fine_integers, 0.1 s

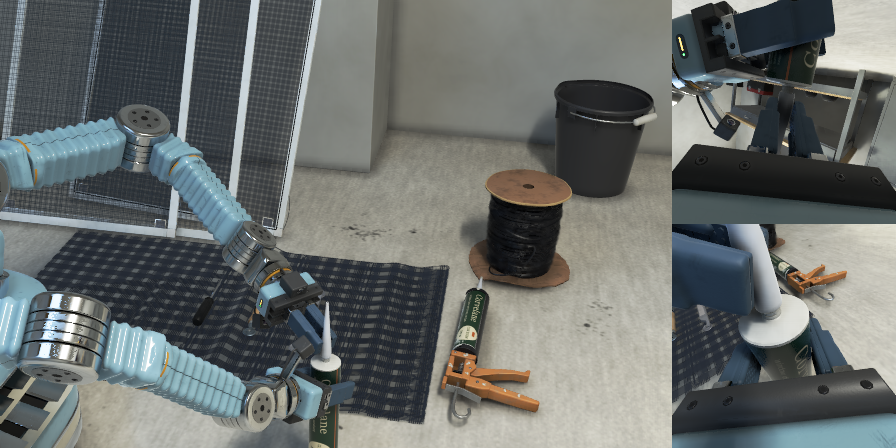R 674 193 164, 44 83 -35, 88 -47 0, 53. L 658 186 249, 70 -63 -33, 67 74 0, 17. Camera 892 -1089 1119, -15 88 -45, 98 18 3
67422,19344,16430,-18704,-11254,-12997,5321,65828,18570,24909,6953,18052,-4960,1685

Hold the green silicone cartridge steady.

67434,19354,16438,-18698,-11258,-13010,4918,65775,18541,24723,6949,18050,-4965,1328
